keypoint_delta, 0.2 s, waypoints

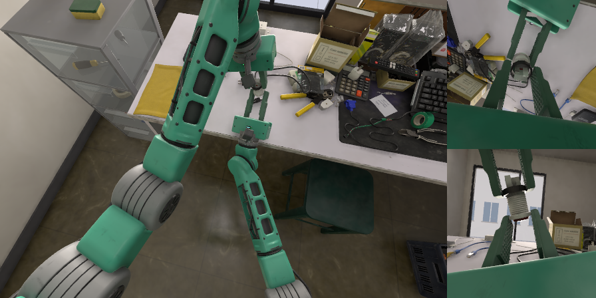R 109 425 354, 19 -58 80, 86 -29 -41, 31. L 94 394 343, 34 94 7, -91 31 27, 33. Base. Camera 547, 0 93 36, 100 0 0

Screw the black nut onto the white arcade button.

R500500500527491488474508513 L502505501505498495493502505 B500500500
